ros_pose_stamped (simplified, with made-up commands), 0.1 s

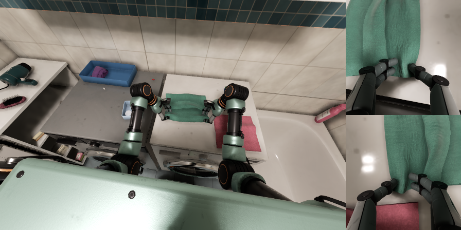R 525 -117 870, 5 33 -94, 100 6 7, 25, tips 0 -21 145, 12 19 147, -12 23 146. L 511 97 871, 14 -46 -88, -99 -9 -11, 26, tips 0 21 145, 12 -20 147, -12 -25 147. Base. Head 9 57. Camera 120 10 1483, 53 8 -84, 15 -99 0
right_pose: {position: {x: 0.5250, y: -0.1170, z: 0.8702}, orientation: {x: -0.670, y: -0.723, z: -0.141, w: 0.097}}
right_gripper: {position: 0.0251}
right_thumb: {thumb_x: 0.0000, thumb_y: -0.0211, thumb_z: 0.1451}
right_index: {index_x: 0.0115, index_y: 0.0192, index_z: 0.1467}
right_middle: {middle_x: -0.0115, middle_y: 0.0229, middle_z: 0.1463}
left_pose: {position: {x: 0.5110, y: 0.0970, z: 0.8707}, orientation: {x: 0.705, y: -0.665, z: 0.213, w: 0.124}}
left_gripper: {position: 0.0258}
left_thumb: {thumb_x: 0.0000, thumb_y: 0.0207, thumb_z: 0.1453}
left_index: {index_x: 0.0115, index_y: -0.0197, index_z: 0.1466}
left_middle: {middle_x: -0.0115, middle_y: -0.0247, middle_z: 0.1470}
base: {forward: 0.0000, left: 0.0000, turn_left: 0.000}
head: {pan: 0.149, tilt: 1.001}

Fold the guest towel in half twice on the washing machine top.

right_pose: {position: {x: 0.5230, y: -0.1172, z: 0.8653}, orientation: {x: -0.671, y: -0.721, z: -0.144, w: 0.094}}
right_gripper: {position: 0.0208}
right_thumb: {thumb_x: 0.0000, thumb_y: -0.0173, thumb_z: 0.1451}
right_index: {index_x: 0.0115, index_y: 0.0155, index_z: 0.1467}
right_middle: {middle_x: -0.0115, middle_y: 0.0249, middle_z: 0.1463}
left_pose: {position: {x: 0.5101, y: 0.0968, z: 0.8656}, orientation: {x: 0.704, y: -0.666, z: 0.216, w: 0.120}}
left_gripper: {position: 0.0224}
left_thumb: {thumb_x: 0.0000, thumb_y: 0.0185, thumb_z: 0.1453}
left_index: {index_x: 0.0115, index_y: -0.0170, index_z: 0.1466}
left_middle: {middle_x: -0.0115, middle_y: -0.0245, middle_z: 0.1468}
head: {pan: 0.147, tilt: 1.000}
